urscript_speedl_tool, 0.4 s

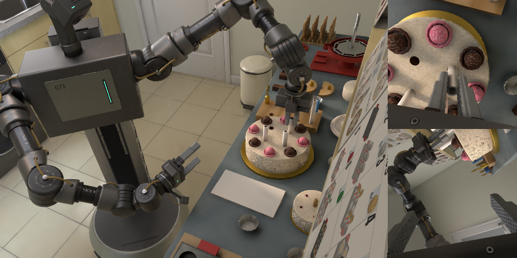R -77 797 772, 74 -18 65, -8 93 35, 110. L 257 786 882, 0 100 0, 89 0 -46, 15. Base. Camera 1758, -7 66 75, 99 10 0

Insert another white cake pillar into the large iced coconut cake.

speedl(in_tool([0.000, 0.000, 0.000, 0.00, 0.00, 0.00]), a=5) # right
rq_move(0) # right
speedl(in_tool([0.001, 0.001, 0.002, 0.00, 0.00, 0.00]), a=5) # left
rq_move(254) # left
set_base([0.000, 0.000, 0.000])
